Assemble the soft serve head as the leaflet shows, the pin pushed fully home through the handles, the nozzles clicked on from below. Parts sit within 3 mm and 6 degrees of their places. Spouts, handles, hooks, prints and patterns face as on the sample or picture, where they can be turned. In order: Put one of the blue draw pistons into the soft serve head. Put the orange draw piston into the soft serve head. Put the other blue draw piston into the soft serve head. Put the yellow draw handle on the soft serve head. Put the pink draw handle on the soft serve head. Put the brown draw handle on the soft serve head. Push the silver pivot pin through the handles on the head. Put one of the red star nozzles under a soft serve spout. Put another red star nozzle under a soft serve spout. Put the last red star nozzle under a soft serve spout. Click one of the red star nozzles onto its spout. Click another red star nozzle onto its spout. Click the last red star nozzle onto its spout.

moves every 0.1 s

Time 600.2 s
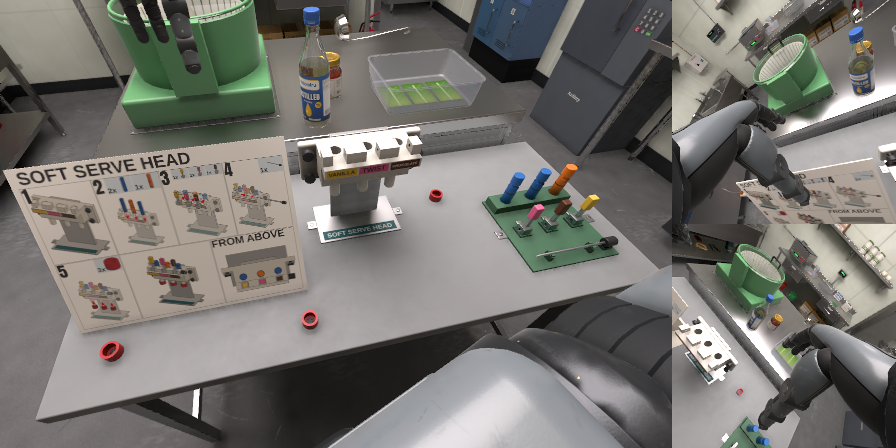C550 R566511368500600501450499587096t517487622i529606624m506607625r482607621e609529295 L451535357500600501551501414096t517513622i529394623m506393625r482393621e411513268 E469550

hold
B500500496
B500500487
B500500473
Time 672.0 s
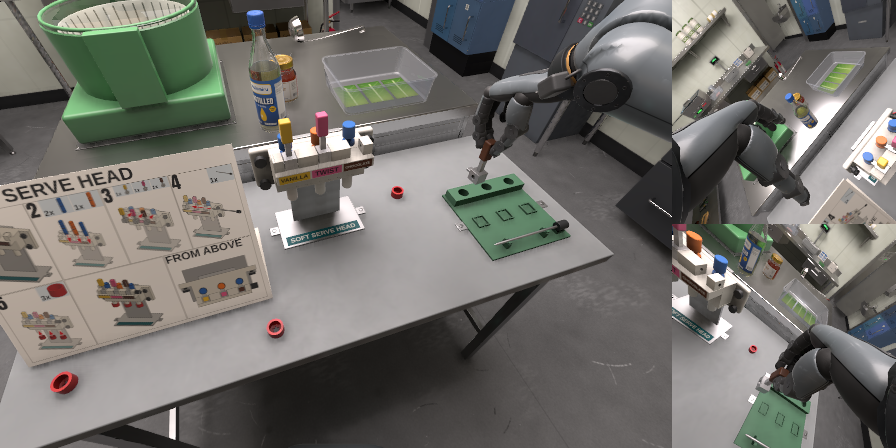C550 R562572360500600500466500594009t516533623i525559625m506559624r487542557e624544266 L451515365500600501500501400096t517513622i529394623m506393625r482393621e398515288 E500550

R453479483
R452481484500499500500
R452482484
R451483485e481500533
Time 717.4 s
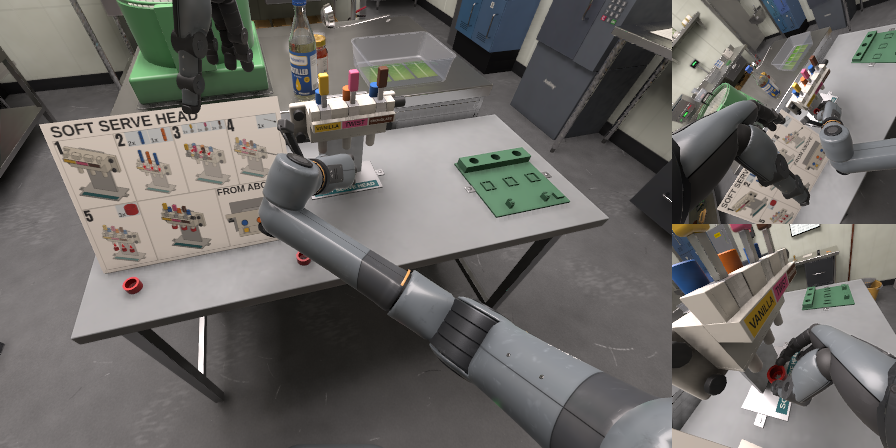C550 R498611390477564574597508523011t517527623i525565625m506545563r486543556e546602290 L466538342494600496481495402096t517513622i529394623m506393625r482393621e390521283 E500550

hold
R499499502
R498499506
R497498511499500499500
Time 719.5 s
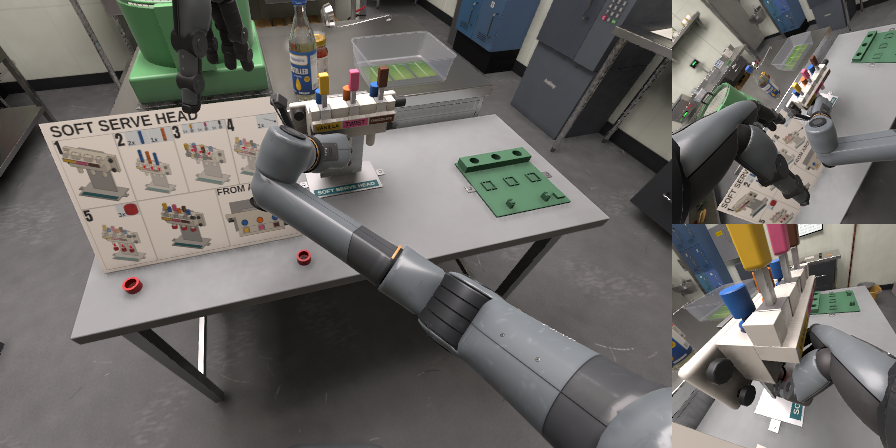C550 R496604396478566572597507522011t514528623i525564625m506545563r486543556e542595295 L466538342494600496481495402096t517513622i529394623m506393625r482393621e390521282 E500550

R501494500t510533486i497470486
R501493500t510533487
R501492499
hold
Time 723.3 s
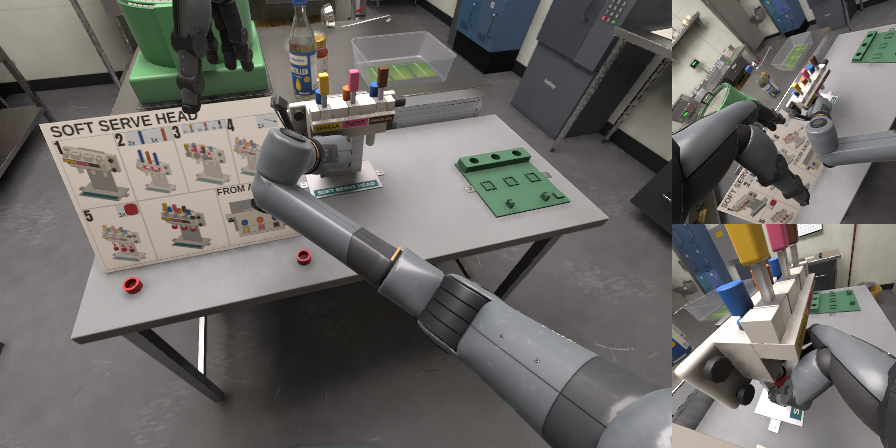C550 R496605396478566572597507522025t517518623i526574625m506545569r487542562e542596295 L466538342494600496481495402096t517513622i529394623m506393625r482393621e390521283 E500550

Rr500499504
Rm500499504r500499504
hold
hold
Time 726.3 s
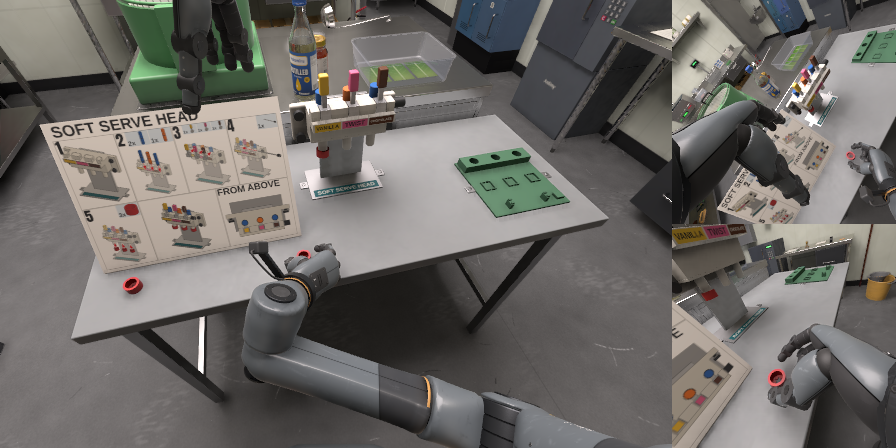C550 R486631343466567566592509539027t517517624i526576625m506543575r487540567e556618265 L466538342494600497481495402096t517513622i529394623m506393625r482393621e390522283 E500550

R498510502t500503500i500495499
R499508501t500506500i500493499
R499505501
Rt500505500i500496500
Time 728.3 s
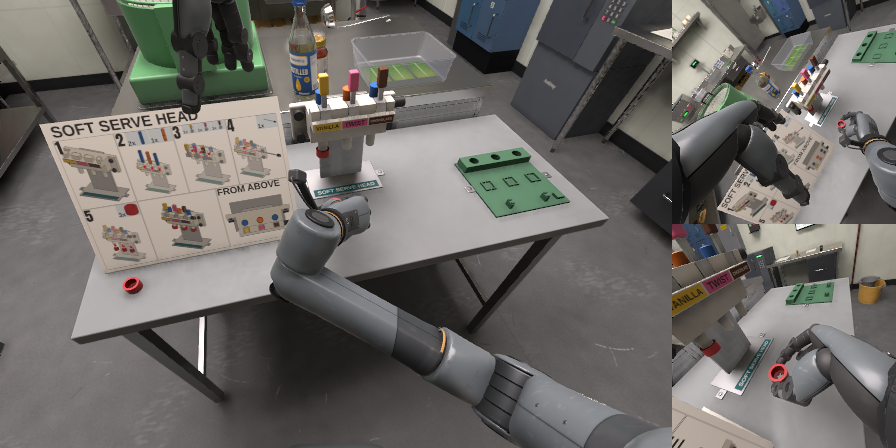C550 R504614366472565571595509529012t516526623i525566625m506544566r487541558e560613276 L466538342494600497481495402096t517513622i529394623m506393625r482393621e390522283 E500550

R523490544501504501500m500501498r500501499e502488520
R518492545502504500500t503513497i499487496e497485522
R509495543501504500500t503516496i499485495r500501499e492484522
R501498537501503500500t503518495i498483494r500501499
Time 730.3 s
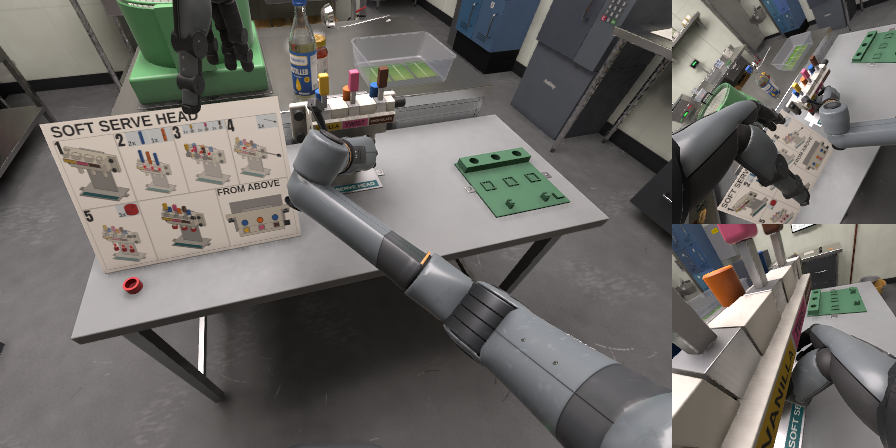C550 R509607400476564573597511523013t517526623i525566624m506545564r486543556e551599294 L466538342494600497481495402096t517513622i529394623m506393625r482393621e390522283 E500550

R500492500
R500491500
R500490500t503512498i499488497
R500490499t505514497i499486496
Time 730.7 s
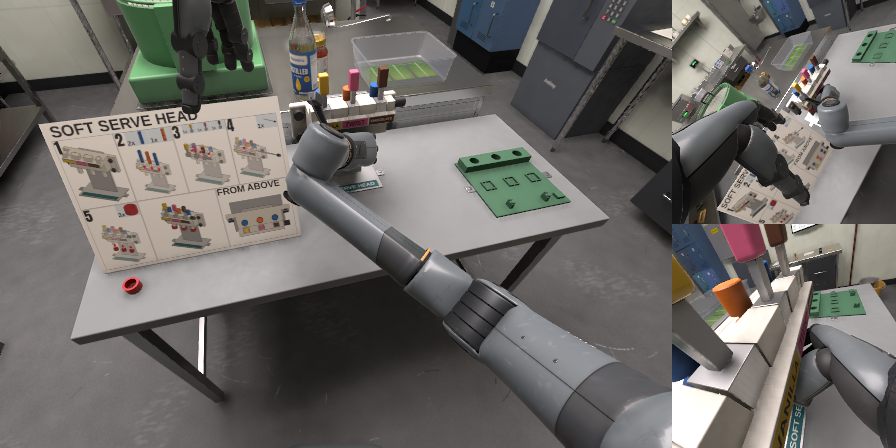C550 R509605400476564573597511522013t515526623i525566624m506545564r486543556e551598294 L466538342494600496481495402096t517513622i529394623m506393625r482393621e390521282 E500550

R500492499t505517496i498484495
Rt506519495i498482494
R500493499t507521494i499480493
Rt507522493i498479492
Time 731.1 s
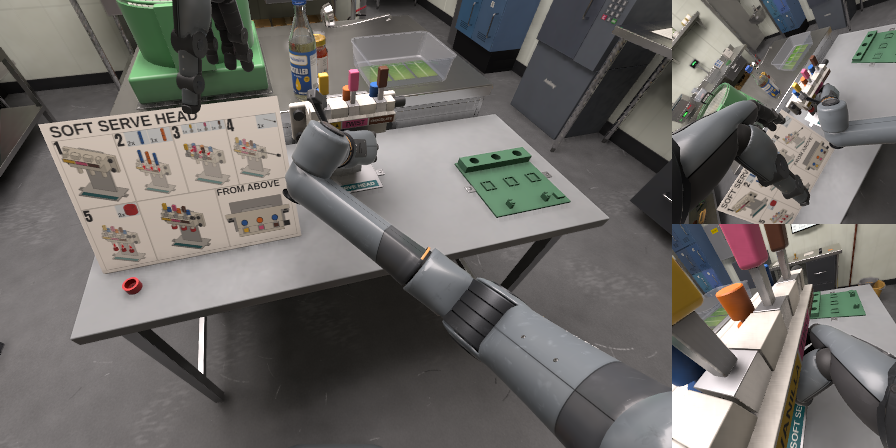C550 R509604400476564573597511522012t514526623i525565625m506545564r486543556e551598294 L466538342494600496481495402096t517513622i529394623m506393625r482393621e390521282 E500550

Rt508522493
R499494499
R499497499e503498502
R500500498
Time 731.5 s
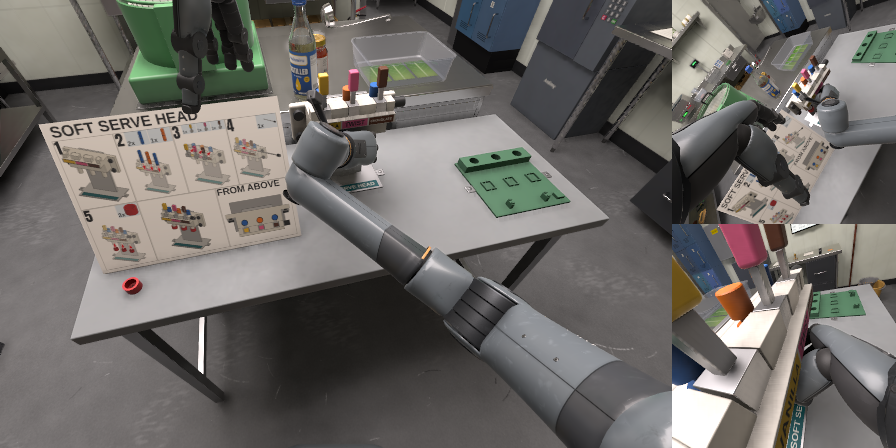C550 R509605400476564573597511522011t515527623i525565625m506545564r486543556e551598295 L466538342494600496481495402096t517513622i529394623m506393625r482393621e390521282 E500550

R500503499
R500505499
R500505499
Rt506518495i498482493
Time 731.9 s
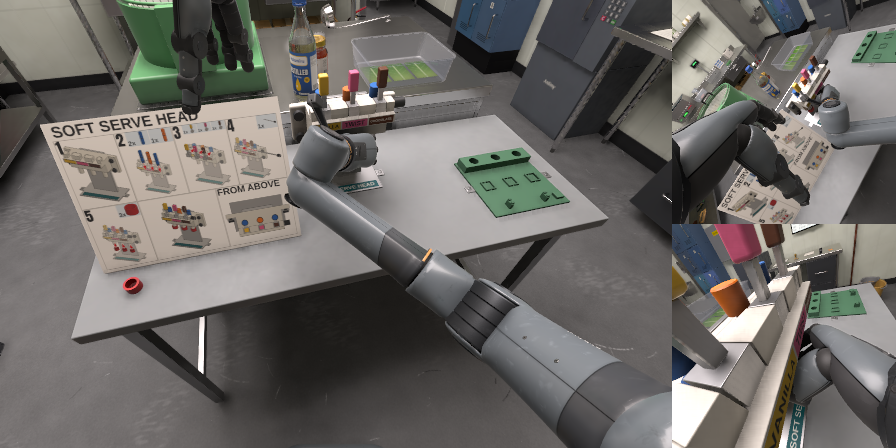C550 R509606401476563574597510523012t517527623i525565625m506545564r486543556e552598295 L466538342494600497481495402096t517513622i529394623m506393625r482393621e390522283 E500550

Rt505516496i499484494
Rt504518495i498482493
R500502500t504522494i498478492
R500499500
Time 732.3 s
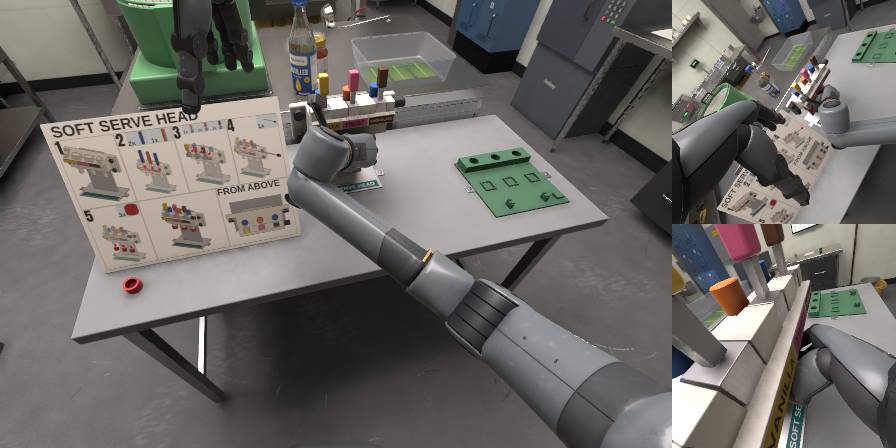C550 R509606400476564573597510523012t518527623i525565625m506545564r486543556e552598295 L466538342494600497481495402096t517513622i529394623m506393625r482393621e390522283 E500550

R500496500
R500494500t504518495i499481493
R500492500t504516495i498484494
R500494500t505518494i498482493
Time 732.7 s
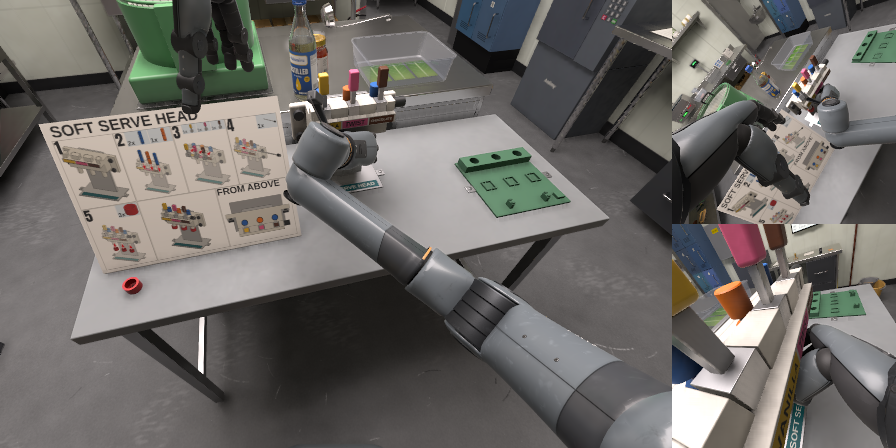C550 R509605400476564573597511522012t516526623i525565625m506545564r486543556e551598294 L466538342494600496481495402096t517513622i529394623m506393625r482393621e390521282 E500550

R500497499t506521494i498480492
R499499499t507522493i498479492
R499500499t505517496i498484495
Rt502506499i500494499
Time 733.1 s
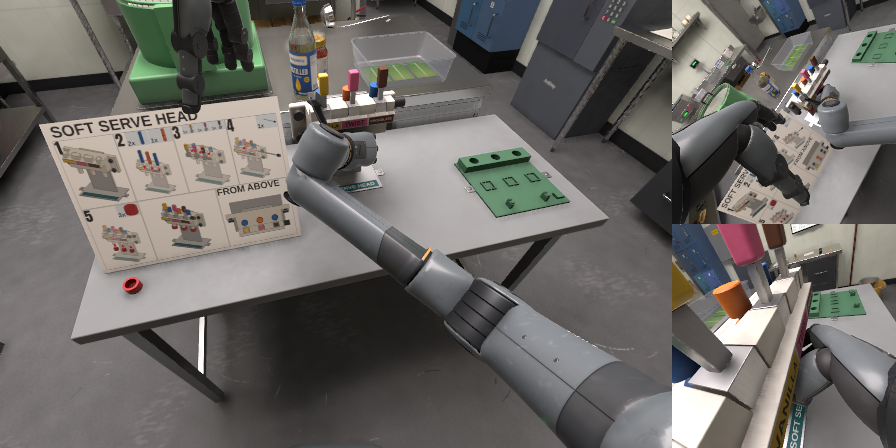C550 R509605400476564573597511523012t516526623i525565625m506545564r486543556e551598295 L466538342494600497481495402096t517513622i529394623m506393625r482393621e390521283 E500550

Rt500499500i500501500
Rt500498500
Rt500498500i500501500
Rt500497500i500501500
Rt500494500i500505500m500500502r500499502
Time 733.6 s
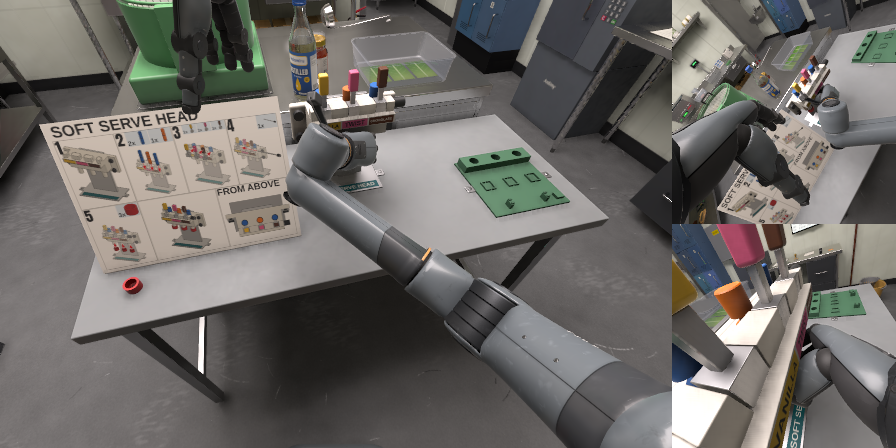C550 R509605400476564573597511523017t516523623i525568625m506545564r486543556e551598295 L466538342494600497481495402096t517513622i529394623m506393625r482393621e390522283 E500550

Rt501495500i501506499m500499506r500499505
Rm500500506r500497507
Ri500502500m500500506r500498507
Rm500500506r500499505
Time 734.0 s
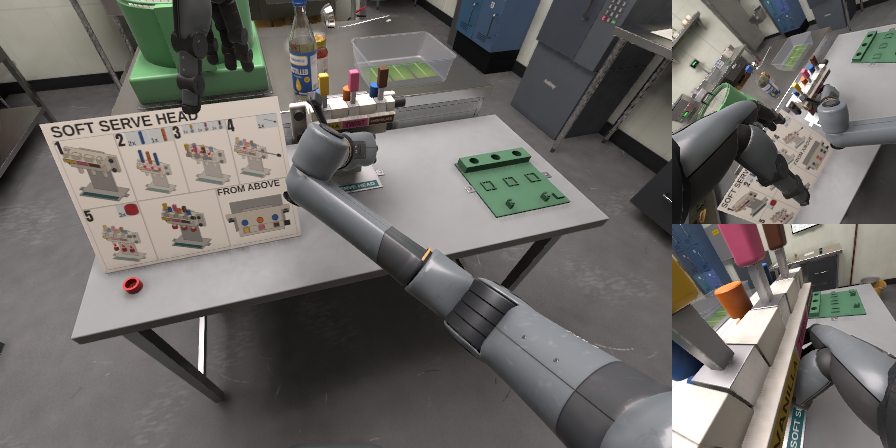C550 R509605400476564573597511523023t516519623i526574625m506544571r487540564e551598295 L466538342494600497481495402096t517513622i529394623m506393625r482393621e390522283 E500550

Rr500500503
Rr500500502
hold
hold
R501501496
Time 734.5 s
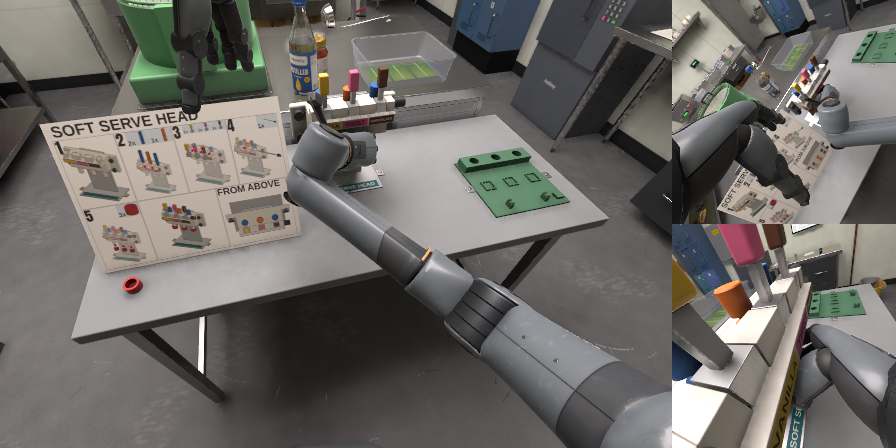C550 R509605400476564573597511523023t517519623i526573625m506544574r487540566e551598295 L466538342494600497481495402096t517513622i529394623m506393625r482393621e390522283 E500550

R503503491
R505505482
R507507473
R509508463e518519479
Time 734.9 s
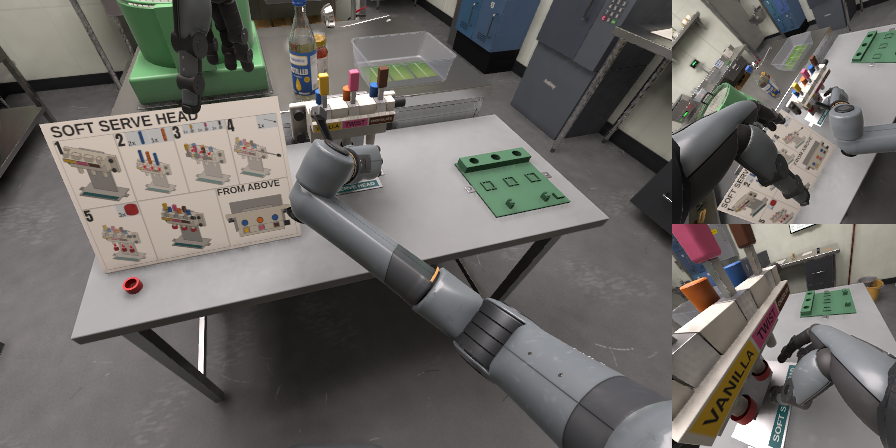C550 R511608391476564573597511523023t517519623i526573625m506544574r487540566e555603290 L466538342494600496481495402096t517513622i529394623m506393625r482393621e390521283 E500550

R511507456t500498500i500502500
R512505454499500499500
R513502453
R512501453498500499500i500501500e518514473
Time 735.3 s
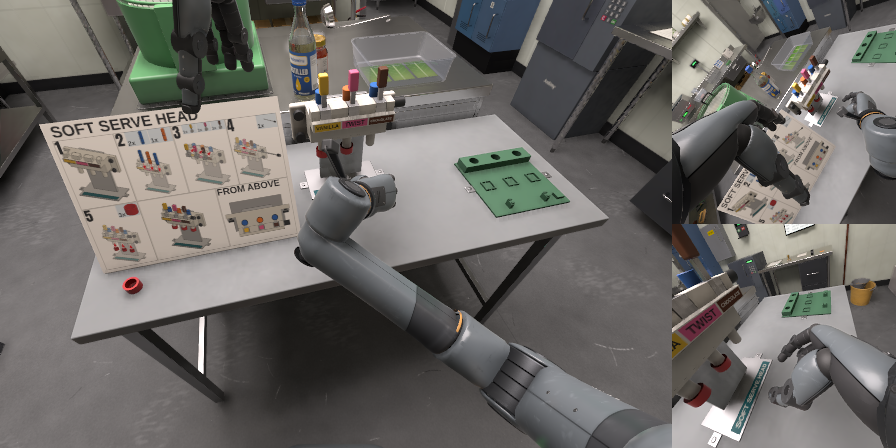C550 R516609370476564573597510523026t516517623i526575625m506544574r487540566e563612277 L466538342494600496481495402096t517513622i529394623m506393625r482393621e390522283 E500550

R512501454498500499500e519511474
R512500456e513512471
R511500460499500499500e503514466
R508500471e495513469
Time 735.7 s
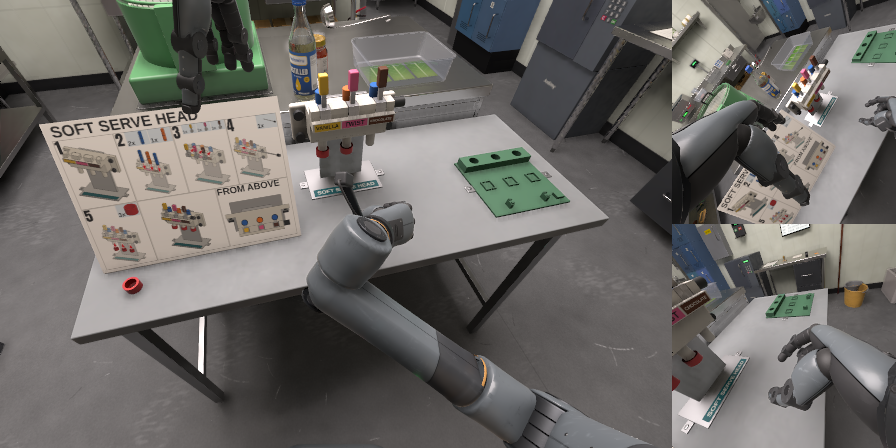C550 R521609352477566571597509523026t516517623i526575625m506544574r487540566e568617264 L466538342494600496481495402096t517513622i529394623m506393625r482393621e390522283 E500550

R504500483499500499500e491509477
R502500492e493504488
hold
hold
hold
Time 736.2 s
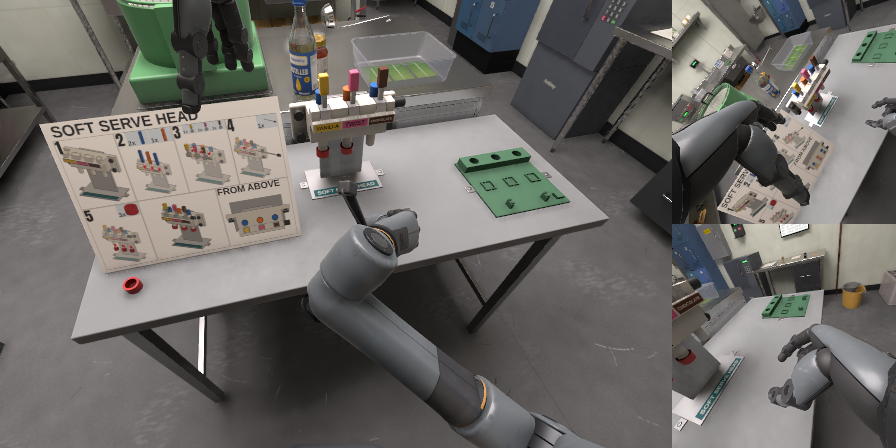C550 R522609349477567571597509523026t516517623i526575625m506544574r487540566e566620258 L466538342494600496481495402096t517513622i529394623m506393625r482393621e390521283 E500550

hold
B500500506
B500500516
B500500530
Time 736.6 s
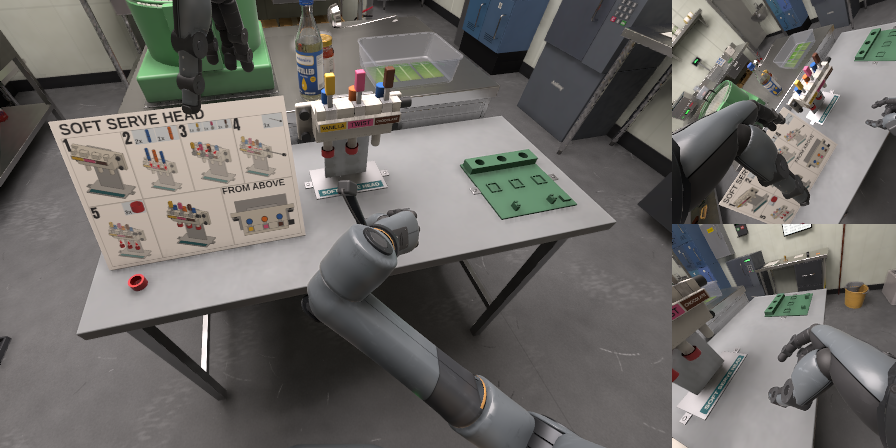C550 R522610349477567571597509523026t516517623i526575625m506544574r487540566e566620257 L466538342494600496481495402096t517513622i529394623m506393625r482393621e390521284 E500550

R498500500 L498500499 B500500542
B500500551
B500500559
B500500565
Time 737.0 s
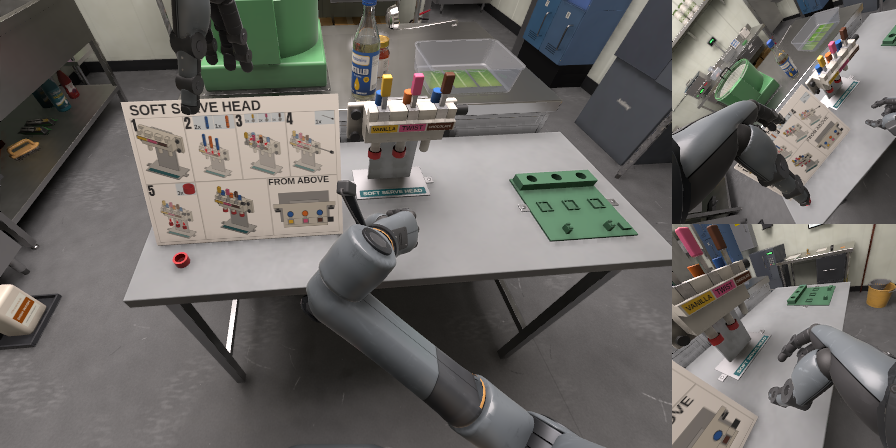C550 R522610349477567571597509523026t516517623i526575625m506544574r487540566e567620256 L466538342494600496481495402096t517513622i529394623m506393625r482393621e391522285 E500550

B500500572
R499499500 L499499499 B500500575
B500500578
B500500578
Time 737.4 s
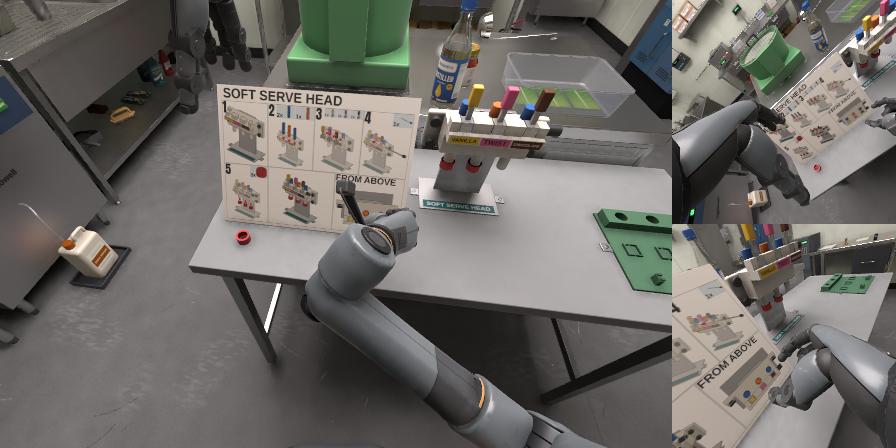C550 R521609349477567571597508523026t516517623i526575625m506544574r487540566e567620256 L466538342494600496481495402096t517513622i529394623m506393625r482393621e392522285 E500550

R500500499 L500500500 B500500577
B500500573
L501500500 B500500568
B500500561
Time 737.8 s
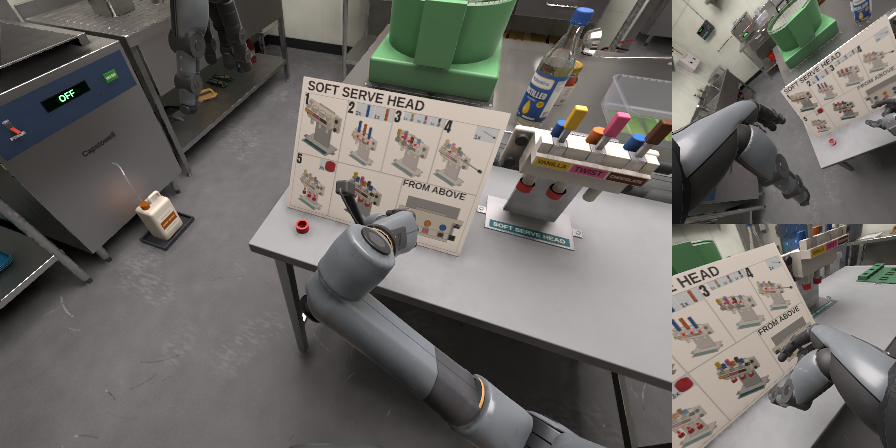C550 R521609349477567571597508523026t516517623i526575625m506544574r487540566e567620257 L466538342494600496481495402096t517513622i529394623m506393625r482393621e391522285 E500550

R501500500 B500500553
B500500543
L502500500 B500500532
B500500520
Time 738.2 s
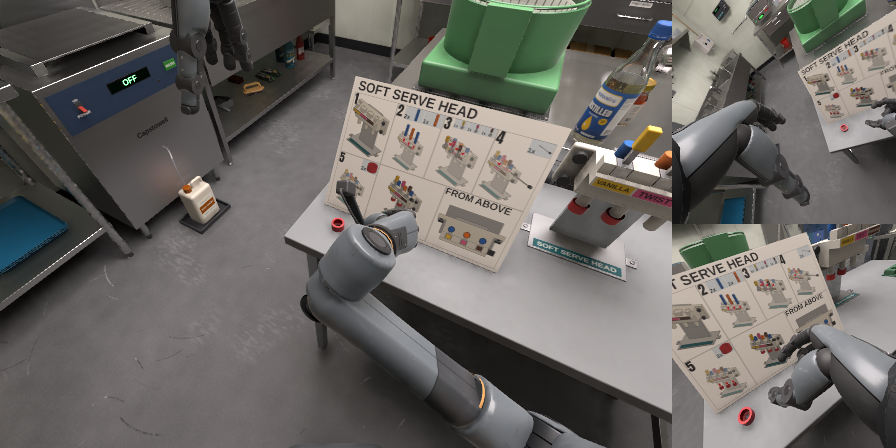C550 R522609349477567571597508523026t516517623i526575625m506544574r487540566e566620258 L466538342494600497481495402096t517513622i529394623m506393625r482393621e390522283 E500550

R502500500 B500500509
L502500500
hold
hold
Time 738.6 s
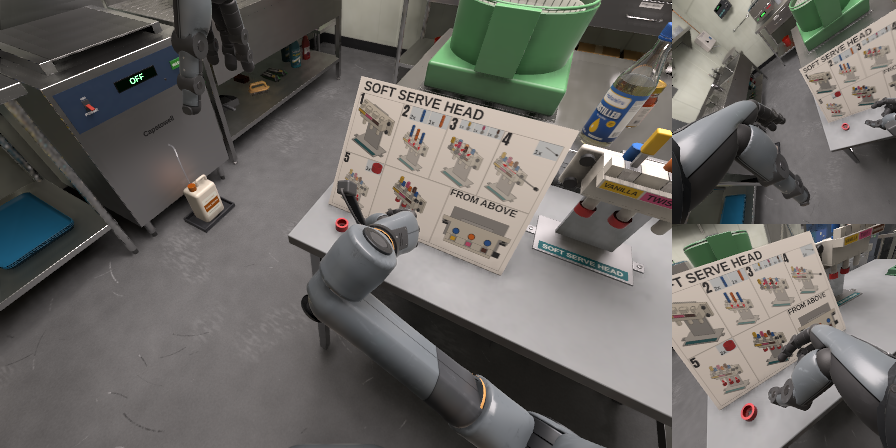C550 R522609349477567571597509523026t516517623i526575625m506544574r487540566e566620258 L466538342494600497481495402096t517513622i529394623m506393625r482393621e390522283 E500550

hold
hold
E495500
E474500
E445500
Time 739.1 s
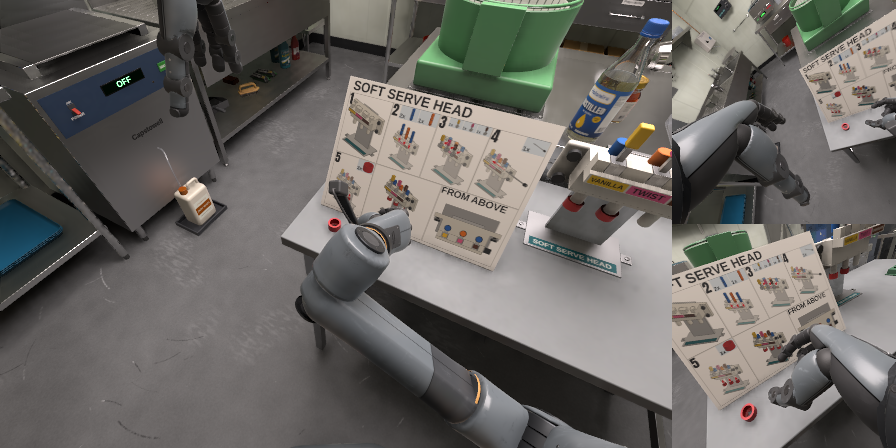C550 R515609350473567569595509529026t516517623i526575625m506544574r487540566e564620262 L460538340494600496486495401096t517513622i529394623m506393625r482393621e387522276 E497550

E421500
E415500
E433500
hold
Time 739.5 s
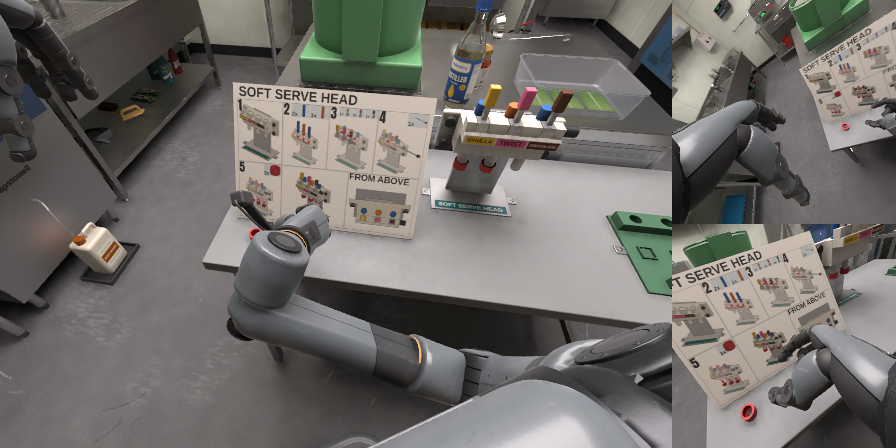C550 R477609349452567557581509558026t516517623i526575625m506544574r487540566e552620281 L428538321496600495519495402096t517513622i529394623m506393625r482393621e379522238 E478550

hold
hold
hold
hold
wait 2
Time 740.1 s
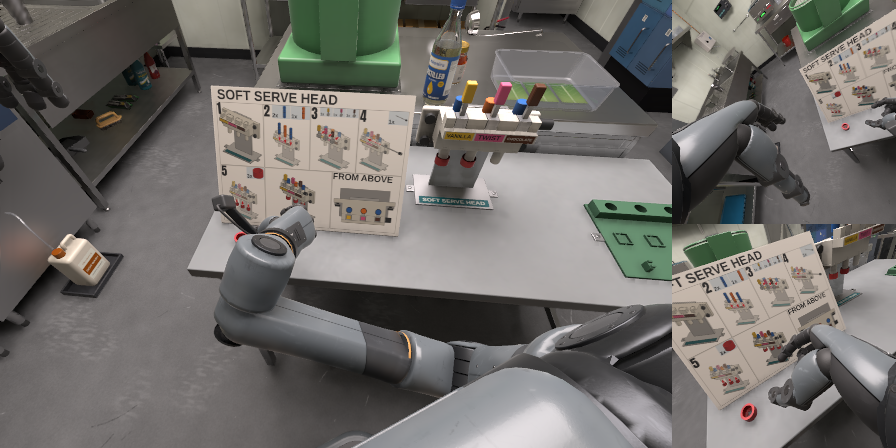C550 R473609348450567555579509561026t516517623i526575625m506544574r487540566e550620282 L425538319496600494522495403096t517513622i529394623m506393625r482393621e379522233 E476550

R494504502500502500500
R485509504500504500500
R471514508500508500500
R461520511500511500500
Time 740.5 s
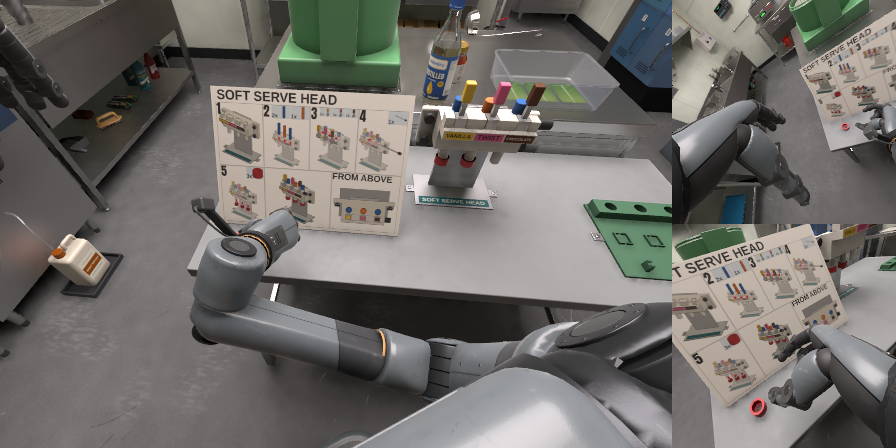C550 R464614351455567560584509553026t516517623i526575625m506544574r487540566e542619283 L425538319496600494522495403096t517513622i529394623m506393625r482393621e379522234 E476550

R460526511500512500500
R466531509500511500500e464489508
R479527506500509501500e479491509
R492520503500505501500e492494507
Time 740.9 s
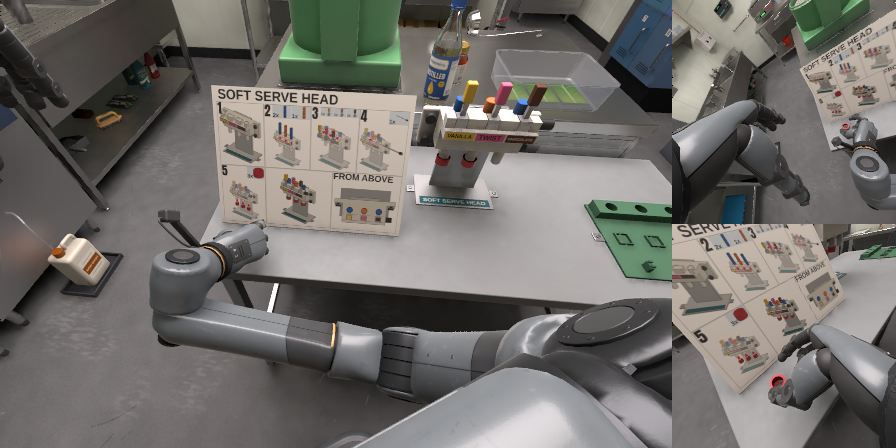C550 R452626354465566566591509540026t516517623i526575625m506544574r487540566e527615286 L425538319496600494522495403096t517513622i529394623m506393625r482393621e379522233 E476550

R499510500500502500500e499498504
hold
R500500500
hold
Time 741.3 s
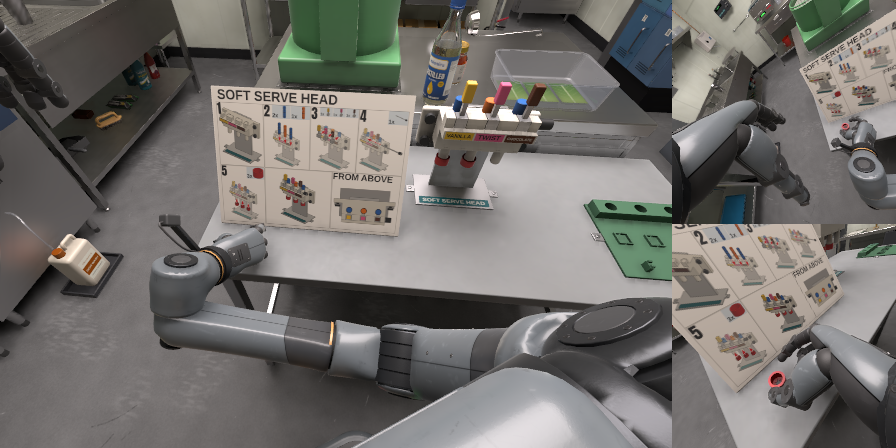C550 R452628354466566567592508539026t516517623i526575625m506544574r487540566e526614287 L425538319496600494522495403096t517513622i529394623m506393625r482393621e379522233 E476550

hold
R500502501
R499504502
R498507503
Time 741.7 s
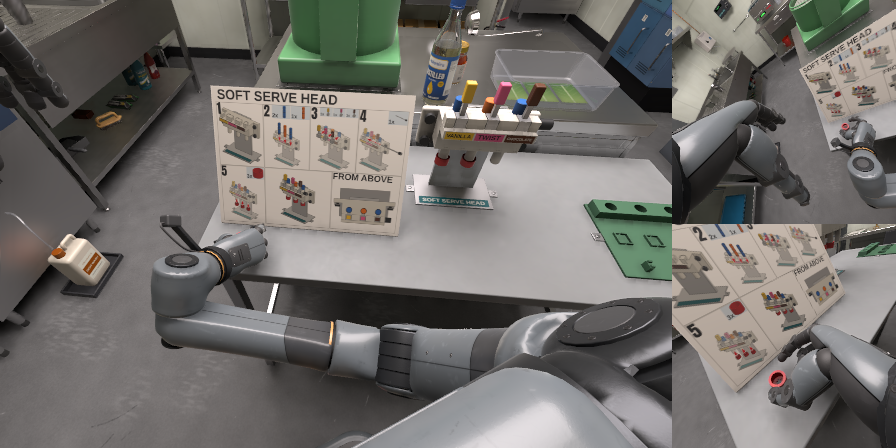C550 R451629355466566567592508539026t516517623i526575625m506544574r487540566e526614287 L425538319496600494522495403096t517513622i529394623m506393625r482393621e379522233 E476550

R497509503
R498510503
R499510502t501503500i500497500
R499508501t500505500i499495500
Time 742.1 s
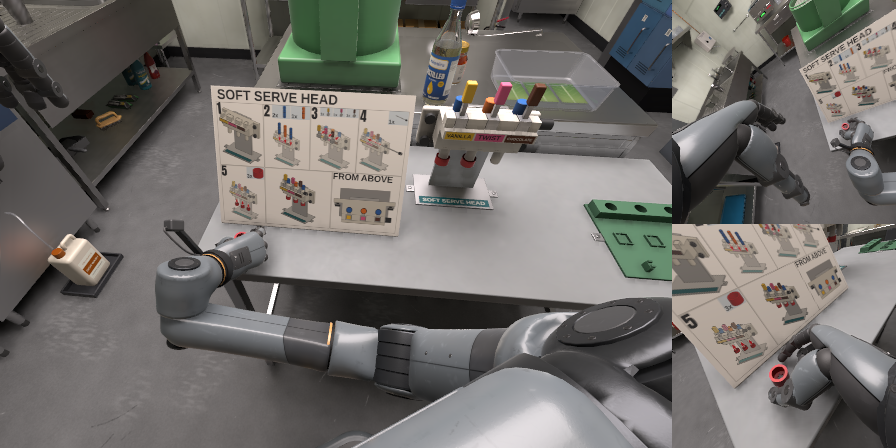C550 R451634356466566567592508539024t517518623i526574625m506544574r487540566e526614287 L425538319496600494522495403096t517513622i529394623m506393625r482393621e379522233 E476550

R500504500
R500502500t500504500i500495500
Rt500504500i499495500
Ri499495500
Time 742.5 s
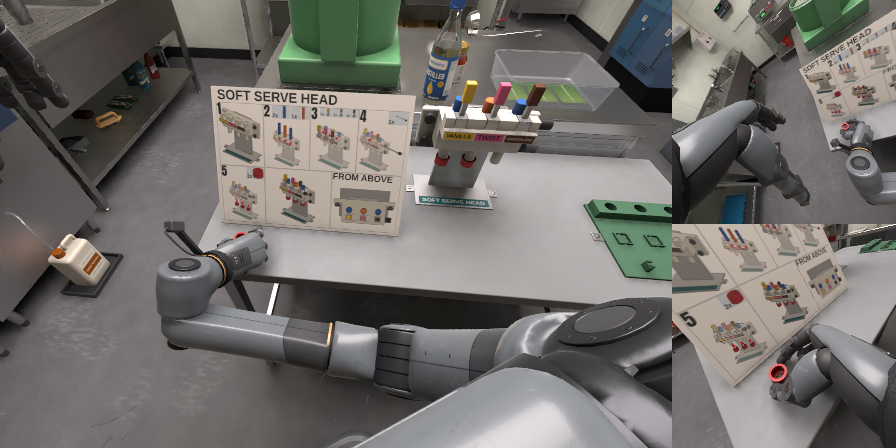C550 R451634356466567566592508539016t517523623i525568625m506544574r487540566e526614287 L425538319496600494522495403096t517513622i529394623m506393625r482393621e379522234 E476550

Rt500504500i499495500
Rt500501500i500498500
Rt501506499i500493498m500500499r500500499
Rt501512497i499488496m500500497r500500497
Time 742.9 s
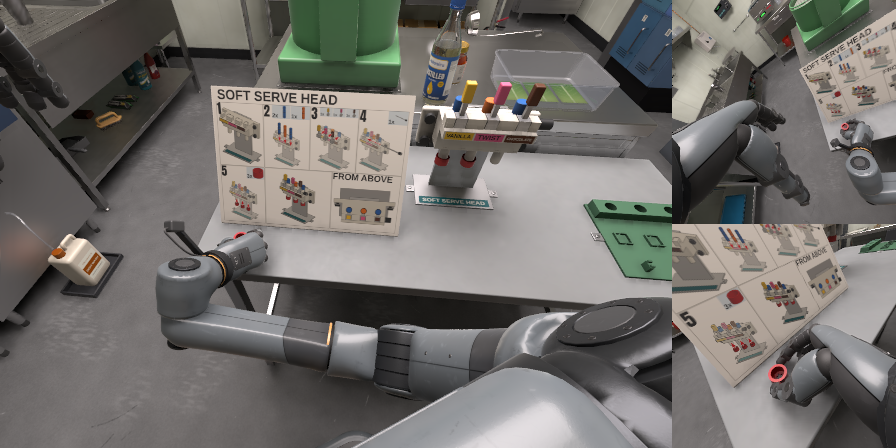C550 R451634356466567566592508539014t517524624i525566625m506544574r487540566e525614287 L425538319496600494522495403096t517513622i529394623m506393625r482393621e379522234 E476550

R500497500t502520494i499481493
R502492499t502521494i498480493m500500497r500500497
R517488497t503519495i498482494m500500497r500500497
R534488495t504511498i499488497m500500497r500500497e530509498
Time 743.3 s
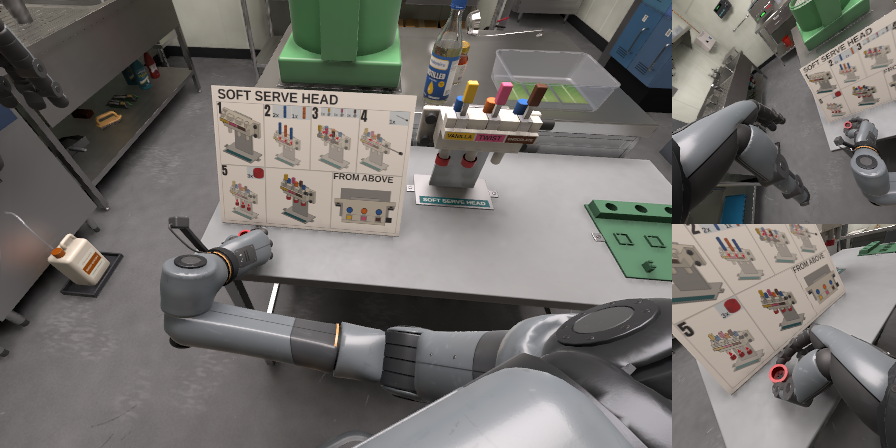C550 R456630355466567566592508539012t514526623i525565625m506544570r487540562e529615287 L425538319496600494522495403096t517513622i529394623m506393625r482393621e380522233 E476550

R547490494t504510498i499489497m500500497r500500497e540511495
R553492493500501500500t505512497i499487496m500500497r500500497e544510490
R555494493500502500500t504515497i499484495m500500497
R554496494500503500500t504517496i499482494m500500497r500501498e538509472
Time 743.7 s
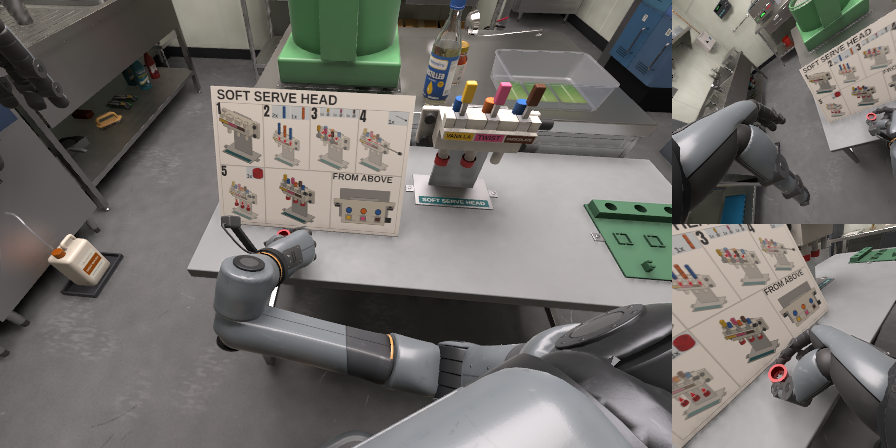C550 R478627352466566567592509538013t516526623i525565625m506544566r487540559e547620282 L425538319496600494522495403096t517513622i529394623m506393625r482393621e379522233 E476550

R555498495500504500500t503520495i498480493m500500497e531509459
R554499495501505500500t504522494i498479492m500501498r500501499e527506456
R555499496501506500500r500501499e526502458
R555500497501506500500m500501499r500501499e523498458
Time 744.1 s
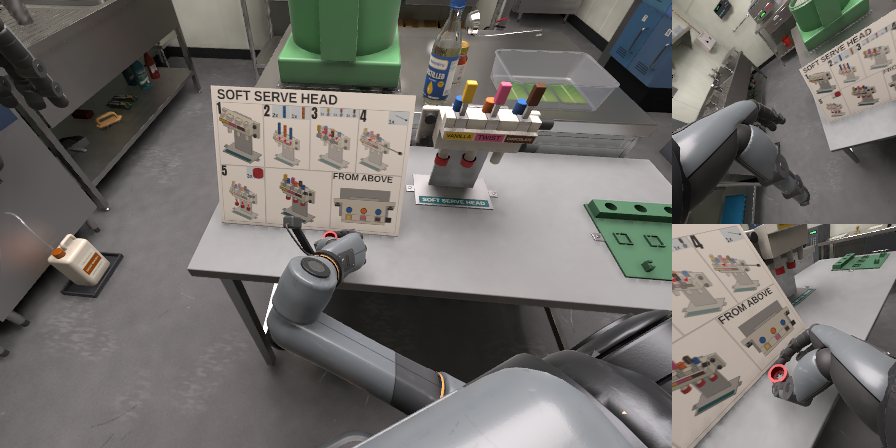C550 R503626350471566569594509531012t515526623i525565625m506545564r487541557e560622264 L425538319496600494522495403096t517513622i529394623m506393625r482393621e379522234 E476550

R555501498501506500500r500501499e525495464
R554502498501507500500e529492473
R554502499501507500500t505518495i498482493r500501499e529490478
R554502501500507500500t505516496i498484495e527488479
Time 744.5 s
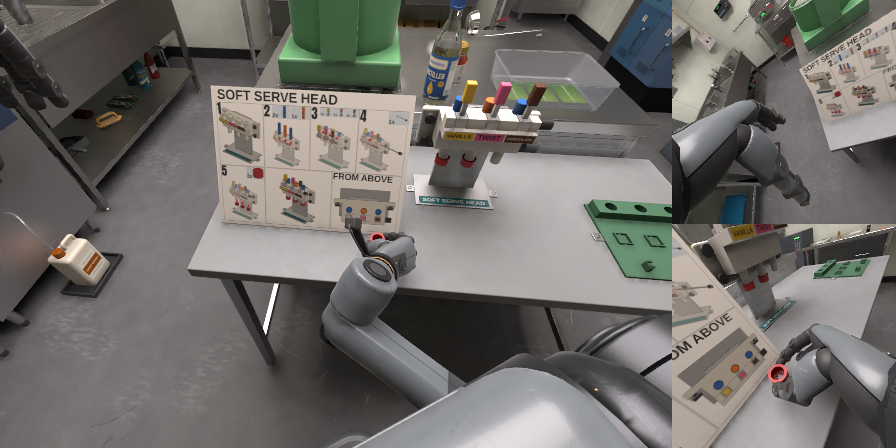C550 R527627349477565572597509523013t515526623i525565625m506545563r486543556e572619251 L425538319496600494522495403096t517513622i529394623m506393625r482393621e379522233 E476550

R554502503500508500500t505509498i499490497e524488482
R554501504501509500500t505511498e521488484
R553500506501509500500t504509498i499490497e517489486
R553498509501509500500t502511497i499489496e513491490
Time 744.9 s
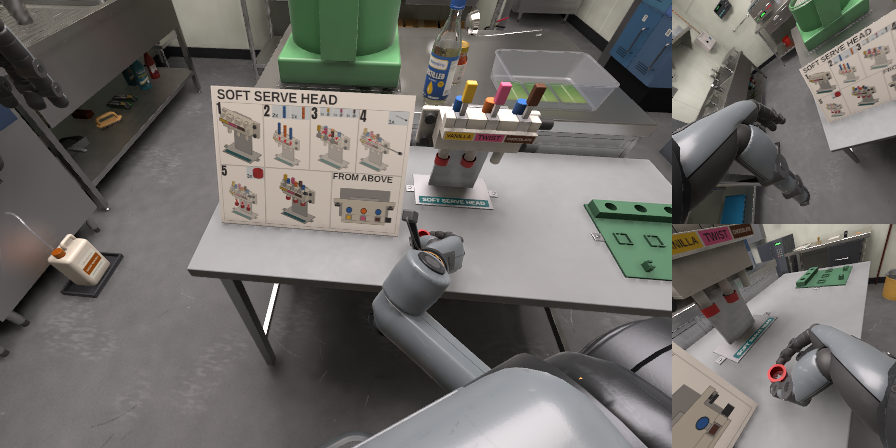C550 R551627352486565575599510510014t518525624i525565625m506545563r486543556e582613243 L425538319496600494522495403096t517513622i529394623m506393625r482393621e379522233 E476550

R553496512501509500500t502514497i499487496e510493495
R551493515501509500500t502516496i499485495e508496502
R548489519500509500500t503519495i499483494e505499510
R544484524500509499500t503520494i498481493e503502519
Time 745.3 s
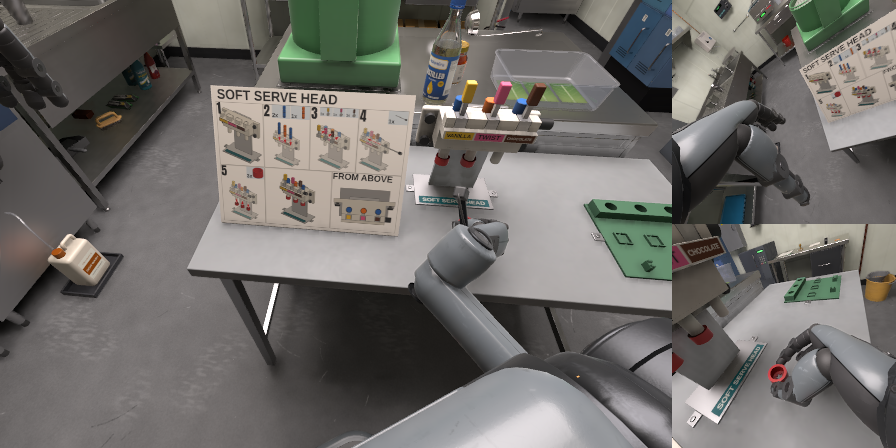C550 R573623359495564577599510497013t516526623i525565625m506545563r486543556e586611243 L425538319496600494522496403096t517513622i529394623m506393625r482393621e379522234 E476550

R539479529501508499500t504522493i498479492e502503529
R533475533501507500500e502504536
R523476534500505500500e501503540
R514479532e500500538
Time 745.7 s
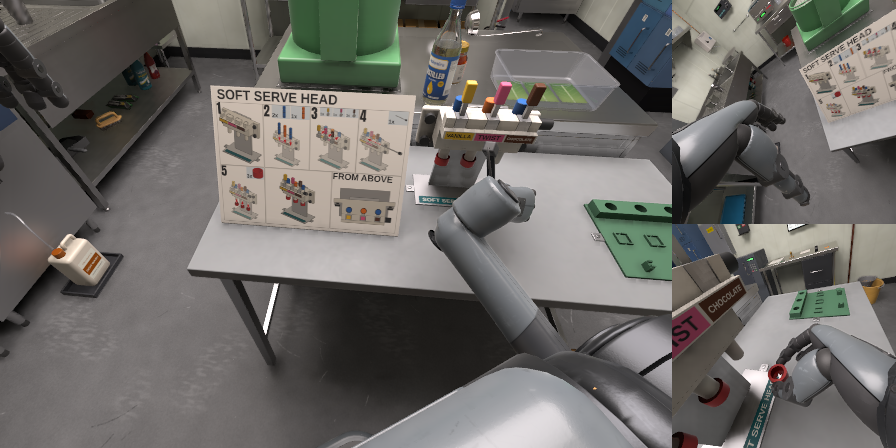C550 R586613373502564577599510489012t516526623i525565625m506545563r486543556e587612258 L425538319496600494522495403096t517513622i529394623m506393625r482393621e379522233 E476550

R508487524500501499500e499499527
R503496514t504514497i499485495e499499515
R500499506t504512497i499487496
Rt504509498i499490497
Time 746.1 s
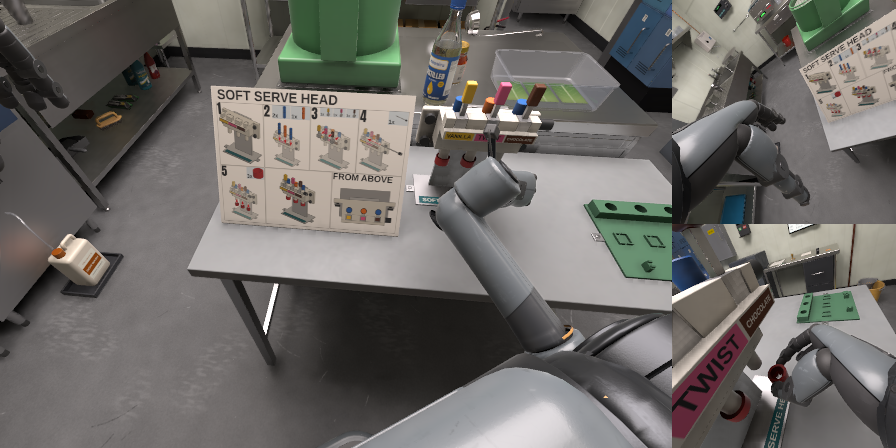C550 R588611379503564577599510488013t517526623i525565625m506545563r486543556e587612266 L425538319496600494522495403096t517513622i529394623m506393625r482393621e379522233 E476550

hold
hold
R500500502t502510498
R501499506
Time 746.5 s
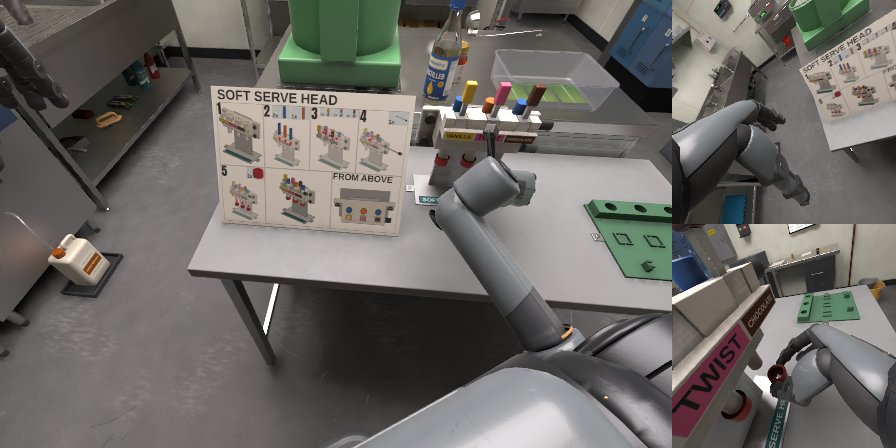C550 R588611379503564577599510488014t518525623i525565625m506545563r486543556e587612266 L425538319496600494522495403096t517513622i529394623m506393625r482393621e379522233 E476550

R502497512
R502497515
R501496514
R501495510
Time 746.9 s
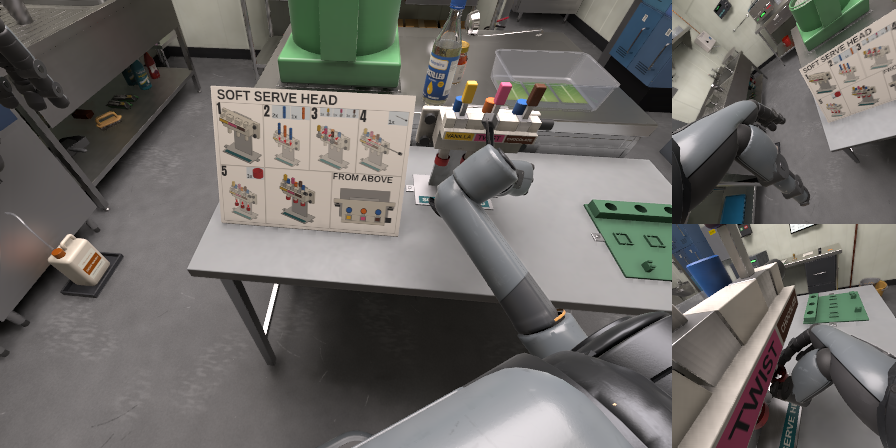C550 R589609385503564577599510488014t517525623i525565625m506545563r486543556e586612271 L425539319496600494522495403096t517513622i529394623m506393625r482393621e379522233 E476550

R500493505
R500492501
R500491500
R500491500e504497504
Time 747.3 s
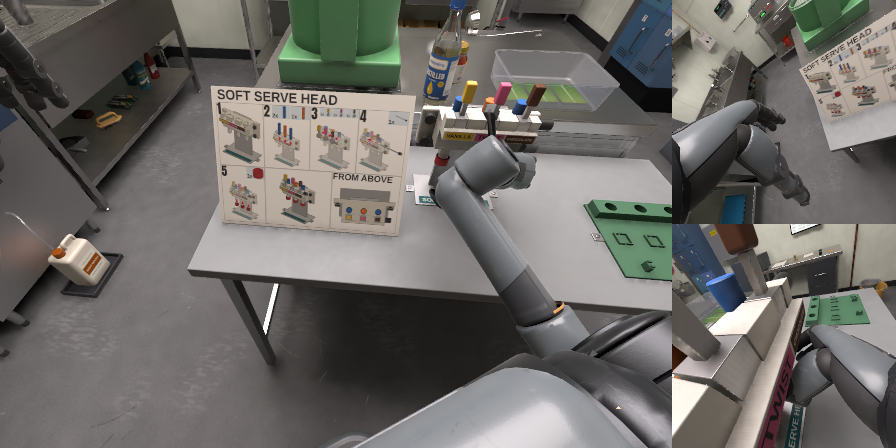C550 R589606386503564577599510488014t517525623i525565625m506545563r486543556e586612274 L425538319496600494522495403096t517513622i529394623m506393625r482393621e379522233 E476550

R500491500
R500490499t502513497i499488496
R500490499t503515497i499486496
R499492499t504517496i499484495
